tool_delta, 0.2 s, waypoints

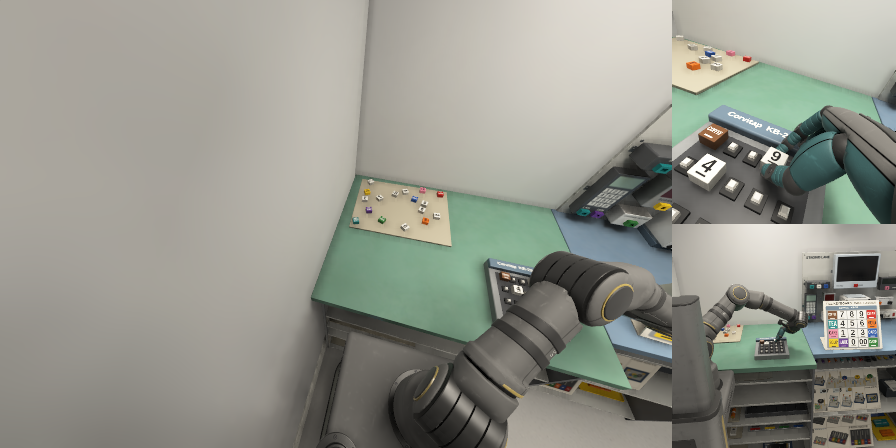R 567 592 279, -52 83 18, 28 -3 96, 7, tips 16 26 103, 14 54 105, 6 38 53. Base. Camera 638, 0 77 64, 100 0 0

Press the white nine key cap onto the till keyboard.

R496500509500500500493t500528487i504471486m500500501
